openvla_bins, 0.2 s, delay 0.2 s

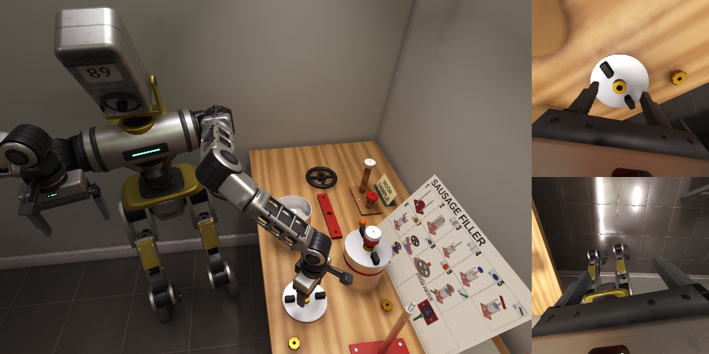R -422 99 687, 2 74 67, -93 26 -26, 110. L 121 319 859, 2 74 68, -63 53 -57, 73. Base. Camera 891, -1 -74 -67

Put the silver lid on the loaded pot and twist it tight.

128 128 128 128 128 128 255 128 128 128 129 128 128 170 128 128 128
